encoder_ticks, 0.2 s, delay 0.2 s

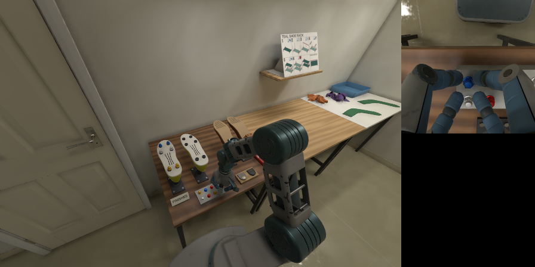R joints 93 -98 25 125 0 30 -44, 366 -140 56, 0 0 -100, 67 75 0, 27, tips 0 -23 157, 23 0 157, 0 23 157, -23 0 157. Torso joints 582. Base. Camera 19 130 794, 71 -30 -64, -39 -92 0
3108,935,2328,3472,2047,2394,1552,27,0,-23,157,23,0,157,0,23,157,-23,0,157,582,0,0,2048

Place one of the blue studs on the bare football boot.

3105,938,2355,3475,2048,2363,1552,27,0,-23,158,23,0,157,0,23,157,-23,0,157,582,0,0,2048
